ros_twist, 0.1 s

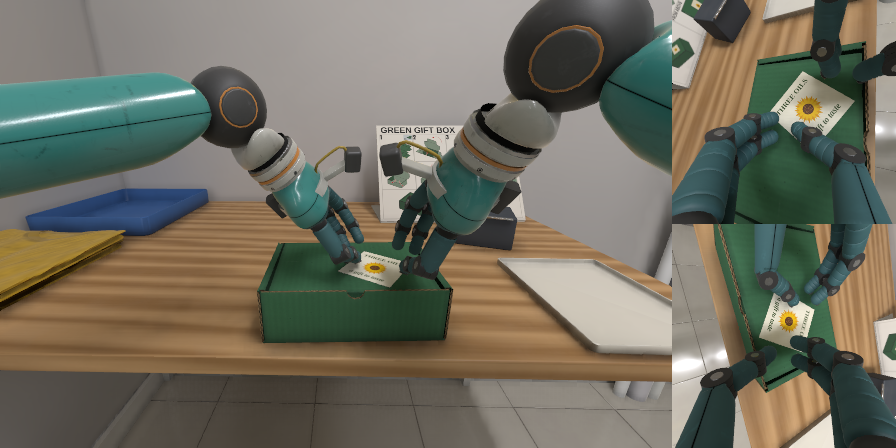R 535 -89 115, 53 24 -81, 85 -17 50, 15, tips 0 -17 146, 12 15 147, -12 15 147. L 594 -22 100, 38 -53 -76, -91 -10 -39, 13, tips 0 16 146, 12 -14 146, -12 -14 146. Base. Head 0 18. Camera 201 0 260, 95 0 -31, 0 -100 0

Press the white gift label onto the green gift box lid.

right_twist: {linear: {x: -0.033, y: 0.061, z: 0.001}, angular: {x: -0.48, y: -0.46, z: -0.29}}
right_gripper: {position: 0.014}
right_thumb: {thumb_x: 0.000, thumb_y: 0.000, thumb_z: 0.000}
right_index: {index_x: 0.000, index_y: 0.000, index_z: 0.000}
right_middle: {middle_x: 0.000, middle_y: 0.000, middle_z: 0.000}
left_twist: {linear: {x: -0.001, y: -0.002, z: -0.022}, angular: {x: 0.00, y: -0.01, z: -0.04}}
left_gripper: {position: 0.012}
left_thumb: {thumb_x: 0.000, thumb_y: 0.000, thumb_z: 0.000}
left_index: {index_x: 0.000, index_y: 0.000, index_z: 0.000}
left_middle: {middle_x: 0.000, middle_y: 0.000, middle_z: 0.000}
cmd_vel: {linear: {x: 0.000, y: 0.000}, angular: {z: 0.00}}
head: {pan: 0.00, tilt: 0.00}
